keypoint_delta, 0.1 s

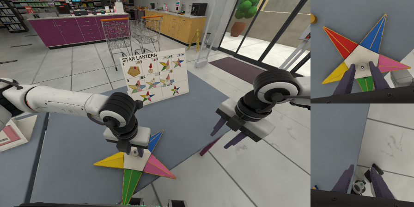R 263 398 188, 0 100 0, 54 0 -84, 50. L -81 432 150, 0 100 0, 98 0 -18, 42. Base. Camera 495, 0 72 70, 100 0 0

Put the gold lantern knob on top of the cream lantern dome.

R500500500 L495478509501500504499500496 B500500500
